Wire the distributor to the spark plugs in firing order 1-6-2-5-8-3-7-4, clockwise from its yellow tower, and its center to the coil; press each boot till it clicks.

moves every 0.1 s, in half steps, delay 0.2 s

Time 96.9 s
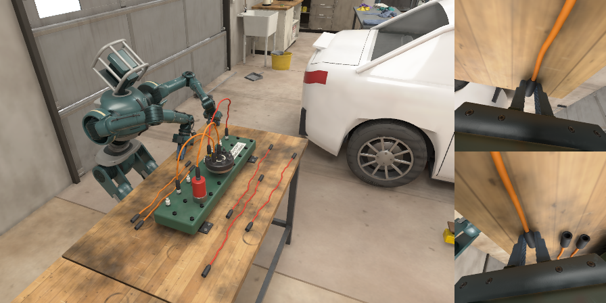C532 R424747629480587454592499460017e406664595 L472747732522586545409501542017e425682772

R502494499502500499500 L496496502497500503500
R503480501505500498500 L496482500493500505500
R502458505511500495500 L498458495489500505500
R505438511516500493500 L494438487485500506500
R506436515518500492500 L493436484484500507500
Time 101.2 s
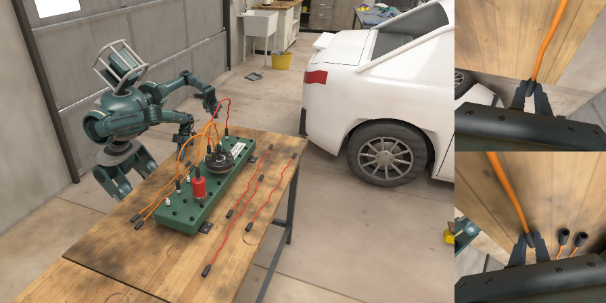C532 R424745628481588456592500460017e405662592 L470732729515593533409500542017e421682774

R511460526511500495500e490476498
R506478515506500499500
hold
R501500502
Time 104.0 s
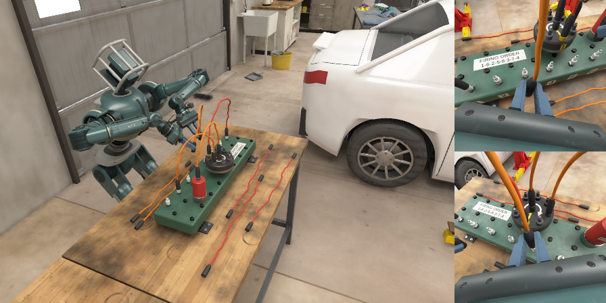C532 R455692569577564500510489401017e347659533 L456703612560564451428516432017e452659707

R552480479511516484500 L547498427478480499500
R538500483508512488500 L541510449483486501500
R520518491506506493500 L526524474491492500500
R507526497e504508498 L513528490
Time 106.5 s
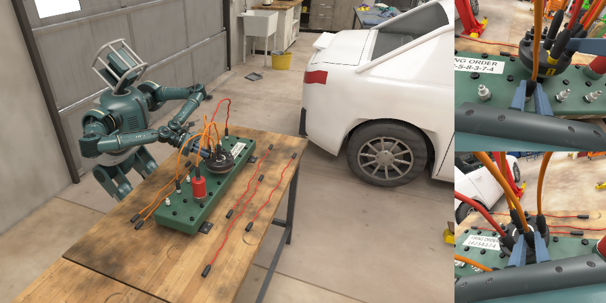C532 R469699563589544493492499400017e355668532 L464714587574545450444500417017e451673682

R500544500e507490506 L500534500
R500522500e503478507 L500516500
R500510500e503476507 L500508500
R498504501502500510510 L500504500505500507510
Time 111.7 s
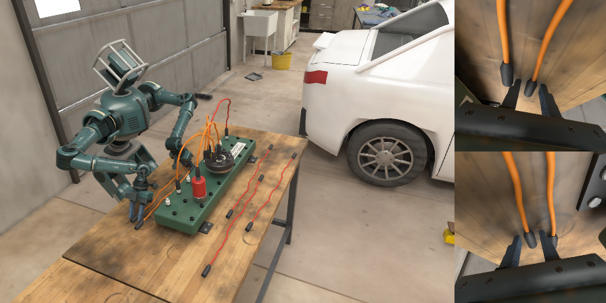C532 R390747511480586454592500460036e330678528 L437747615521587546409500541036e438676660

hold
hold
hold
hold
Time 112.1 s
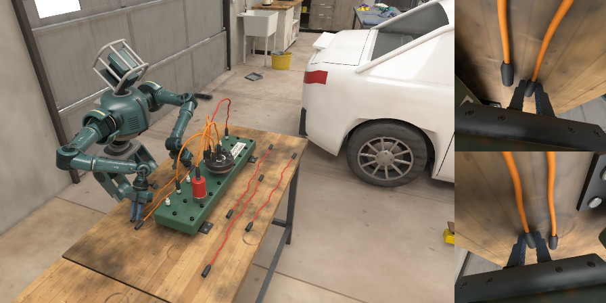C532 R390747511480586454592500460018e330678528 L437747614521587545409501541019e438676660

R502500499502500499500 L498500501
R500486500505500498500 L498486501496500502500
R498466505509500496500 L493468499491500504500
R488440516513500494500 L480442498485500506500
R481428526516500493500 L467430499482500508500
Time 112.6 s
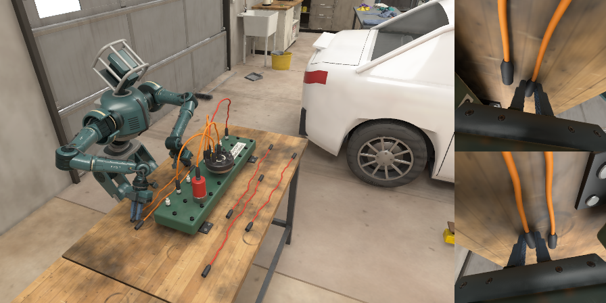C532 R390745511481588456592500460018e329678528 L436746614520588544409501541018e438675660

R476436530516500493500 L462434499484500507500
R479454527513500494500 L466452497490500507500e502470514
R488476516 L480476498e498482505
Le498492501
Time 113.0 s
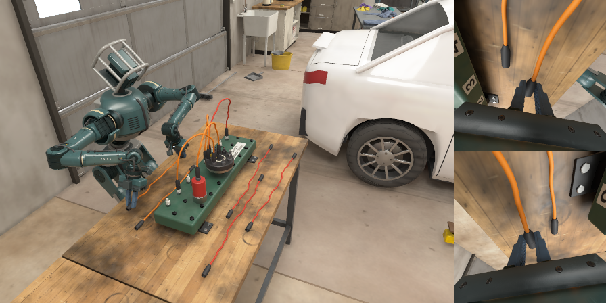C532 R386732517486593466592499461018e320678528 L430732614516593533409501541018e441668667

R499500503501500502500 L500500500
R500500500 L500500500
hold
B501500499
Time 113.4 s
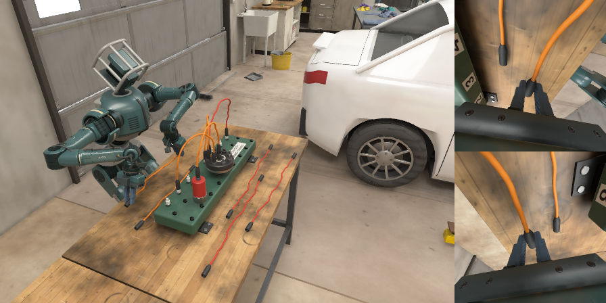C532 R385730518486593467592500460018e318678529 L428731614515593533409500541018e441665667

B505503490
B513508474
B523513456
L502502499498500501500 B531516442
B535518435
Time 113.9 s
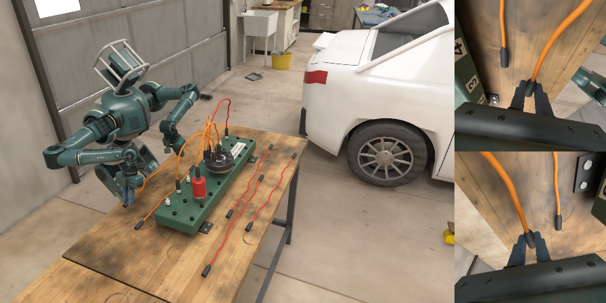C532 R382730517485593468591500458018e316678530 L429730612516593532410500544018e443665664

B535518436
B531517443
B524513455
B514508472
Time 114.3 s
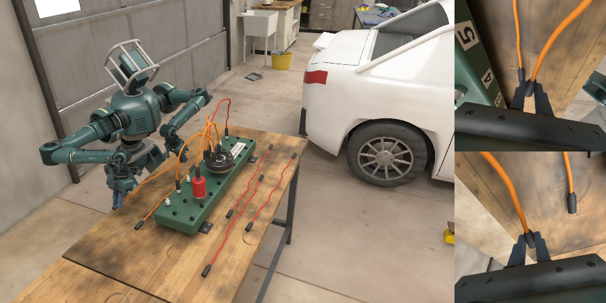C532 R372730513479593471582500442018e309678537 L434731598521594528419500559018e458665647

hold
R498500501 L498498501
hold
hold
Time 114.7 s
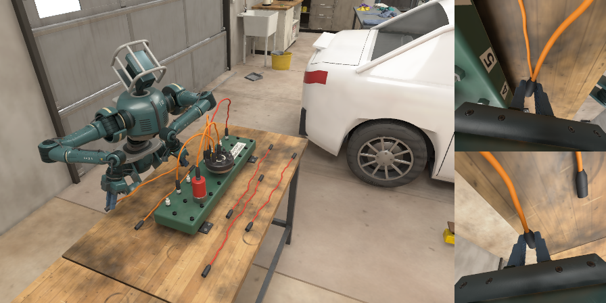C532 R366730511477593473576500435018e306678542 L436731590523594526425500566018e464665637

hold
hold
R506496500502502499500 L498482501497500503500
R513492500503504495500 L497462503494502505500
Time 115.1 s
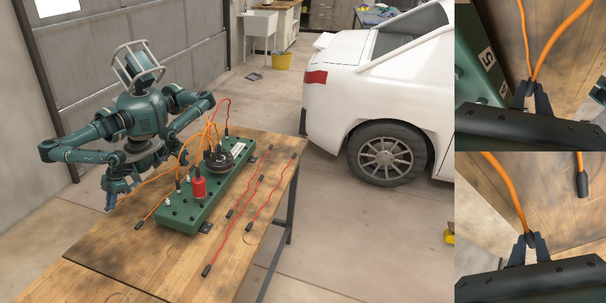C532 R366730512477593473576500435018e306678542 L436731591523594526425500566018e464665638

R524486500505506490500 L495432504489502509500
R533480501507506486500 L493408504486502512500
R541476502508508485500 L493388504483502514500e518450542
R542474503510510484500 L492380507482504516500e516446547
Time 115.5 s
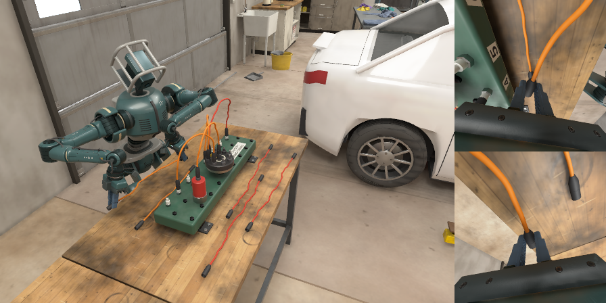C532 R370728512480595476574499433018e307677541 L435720591519596521426501567018e466662641

R545472509511510480500 L495374507479504518500e516450549
R550468518512512477500 L498374507477504520500e517460551
R555466530513514473500 L507376508476504524500e520468554
R559462541516514470500 L515376508475504527500e523476554
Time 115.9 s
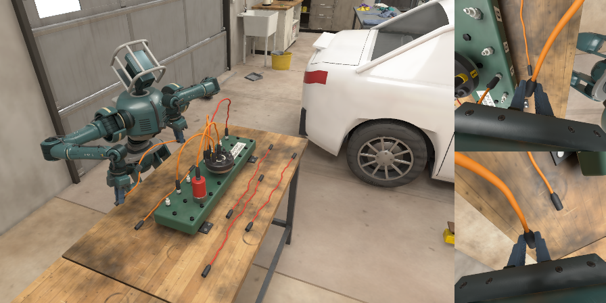C532 R379723513492598484569494428018e311674540 L434695593508600506427502569018e470651651

R566458552518516466500 L526378506471504528500e523482554
R571452558518518463500 L537382503468504527500e523488551
R575450562520518462500 L550388497466502524500e520494548
R578450563521518460500 L563392491461500523500e520498541
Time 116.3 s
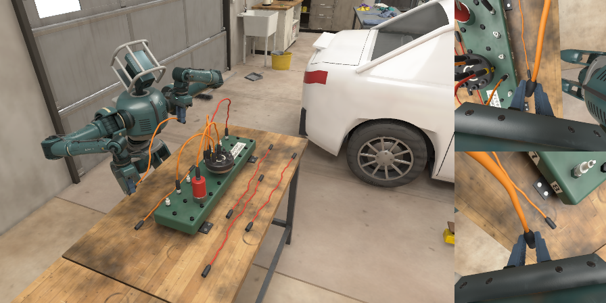C532 R392715522513599495558489420018e312673539 L438669594489598486429502570018e474645662

R576452561521518460500 L577400482460498521500e517502535
R575454560520518459500 L587410473459496520500
R573462554520518459500 L598428466460496518500
R569468546521520460500 L606450464462496517500
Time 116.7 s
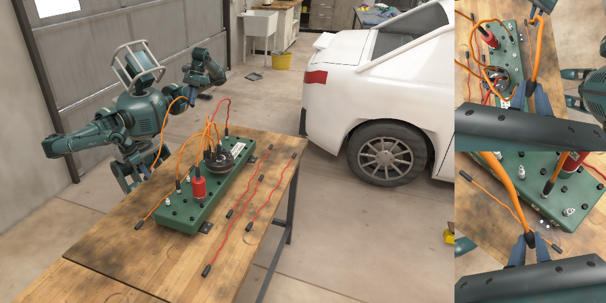C532 R408704535540591506543486411018e313672539 L452647592474588461428510569018e478645671

R562476539520518465500 L612480467465498517500
R556482534517516467500 L610508471470498518500e525542508
R547488530515514469500 L601542479476500518500e532554512
R541492526513512473500 L586568489480502520500e537570518
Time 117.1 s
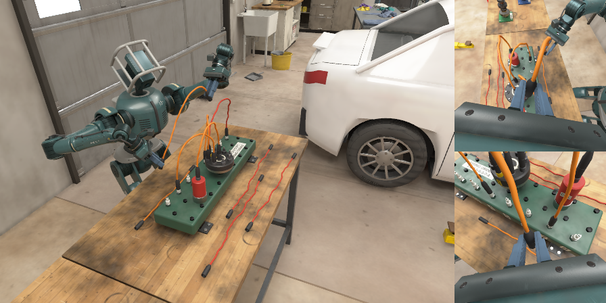C532 R422698544564576510528490404018e313672539 L474639585465571439425518564018e481650672

R536496524512512477500 L567592498483506520500e539584524
R535498522510510478500 L547604499487510519500
R537500516510508481500 L517606498494514518500
R541504507508506485500e523492493 L486600496500518518500
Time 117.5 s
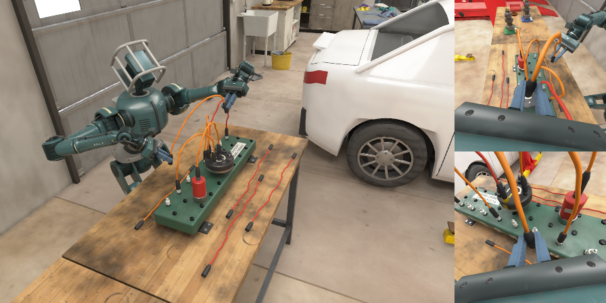C532 R430696550578561510517494402018e313674539 L491654583454557432425516564018e488663676

R550510497506506489500 L452590491506522516500
R553514488505506490500 L430582486509526513500
R546526486505504493500 L426574485509524511500
R535532488 L441564487508518509500e495536488
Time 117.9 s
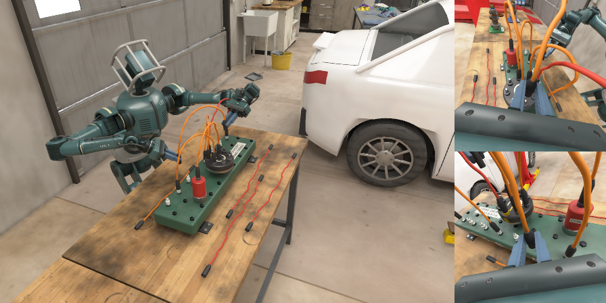C532 R440697551585552510512498401018e318673537 L487674582439551439433507574018e492679677

R520534493502502499500 L466550495504510505500e499522496
R507530496 L485536497501504502500
R500518500 L496520501
L500508500
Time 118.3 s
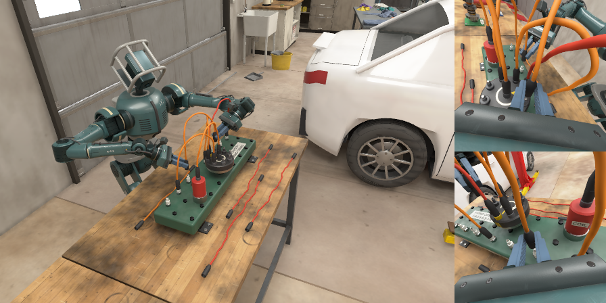C532 R446704549586550509510500401018e325674535 L476687580430550449441500581018e491687674

R500500500
hold
L500500500
R500508500 L501508502
R500516500 L501516502
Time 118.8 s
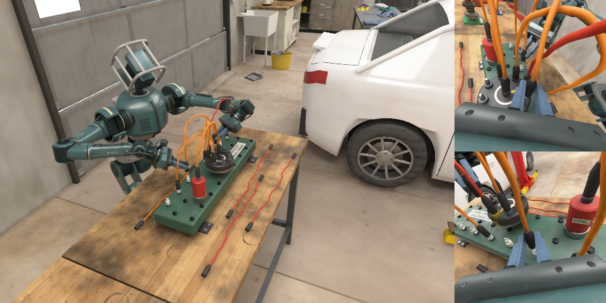C532 R446705549586550509510500401018e325674535 L476689580430550449441500581018e491688674

R502522499 L503522500
R500522500 L502522499
R500520500 L500520500
R500518500 L500518500
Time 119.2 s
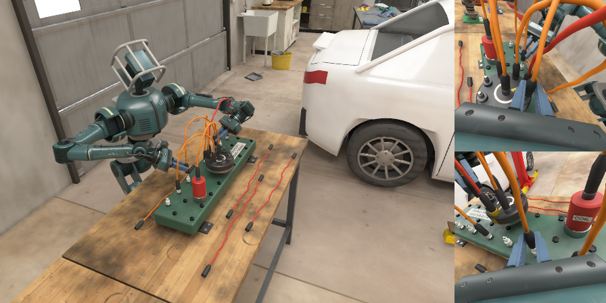C532 R446708549586550509510500401018e325675535 L476691580430550449441500581018e491690675

R500522500 L500520500
R500528500 L500526500
R500538500 L500536500
R499552498 L500550500
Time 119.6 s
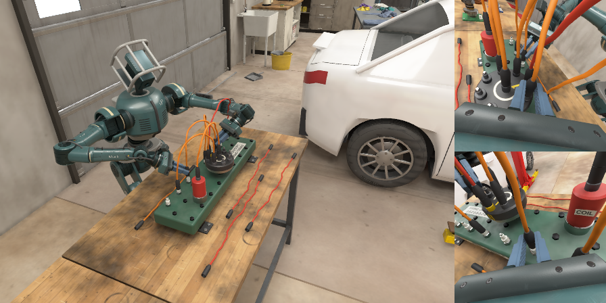C532 R446712549586550509510500401018e325677535 L476696580430550449441500581018e491692675

R499556498 L500554500
R499564498 L499562498
R499560498 L500562497
hold
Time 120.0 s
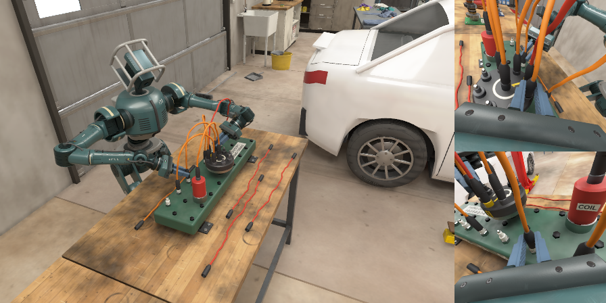C532 R446715549589546509511499401018e325679534 L476698580430547446440503580018e491695677

hold
R500538497e510490499 L499534498e502494499
R500518497 L499516498e503482497
R499508498 L500506500e502484493
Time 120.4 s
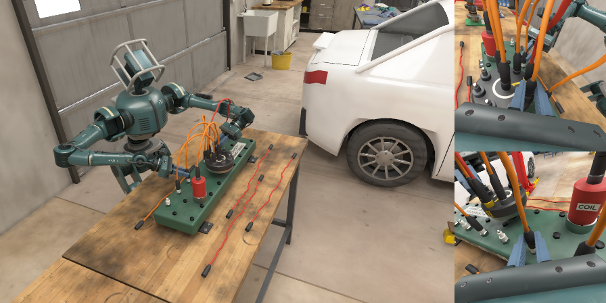C532 R446715549590544509511498401018e325680534 L476699580430546445440504580018e491696677

R499504498501500510510 L500502500509502498510
R499502498501500507509 L500500500504502499509
hold
hold
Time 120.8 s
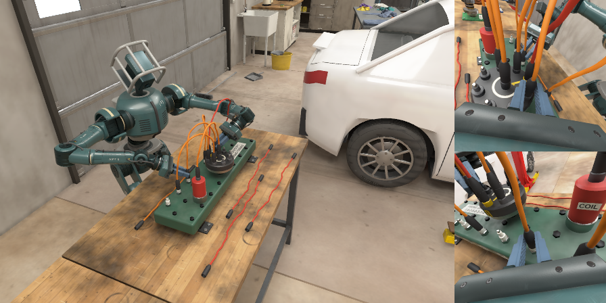C532 R446716549587549509511500401022e325678535 L476699580430549448441500581023e491694676

R497498500 L501498502
R485492497 L513492510
R468486496 L527480519
R450480491495498504500 L543456526499496498500
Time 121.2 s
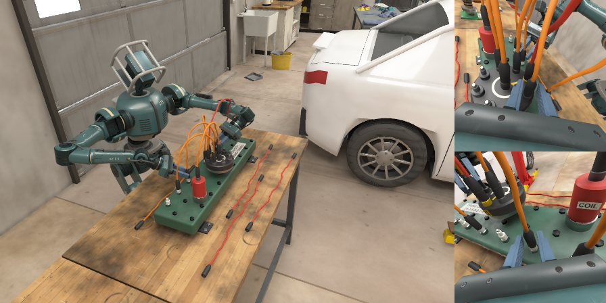C532 R446715549586550509511500401027e325677535 L476699580430550449441500581027e491693676

R441480487492496509500 L552432524496492498500
R449490483487490519500 L549404511495488497500
R465506480484486527500 L539386493493484495500e497432487
R476514478481484530500 L524376476493482492500e490418477
